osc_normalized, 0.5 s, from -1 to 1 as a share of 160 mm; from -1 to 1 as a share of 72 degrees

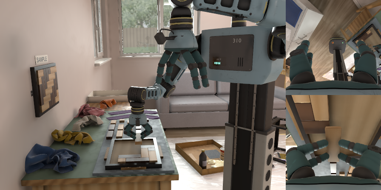R 369 -305 60, -5 -5 -100, 77 -64 0, 20, tips 19 -18 108, 19 18 108, -19 18 108, -19 -18 108. L 560 109 396, 0 0 -100, 0 -100 0, 112, tips 19 66 131, 19 -66 131, -19 -66 131, -19 66 131. Camera 1074 537 491, -65 -74 -20, -75 66 -2

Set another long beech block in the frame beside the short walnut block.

[0.238, 0.226, -0.055, 0.030, -0.026, 0.000, 0.90, 0.000, 0.000, 0.000, 0.000, 0.000, 0.000, 0.000, 0.000, 0.000, 0.000, 0.000, 0.000, 0.002, 0.001, -0.001, 0.000, 0.000, 0.000, -1.00, 0.000, 0.000, 0.000, 0.000, 0.000, 0.000, 0.000, 0.000, 0.000, 0.000, 0.000, 0.000]
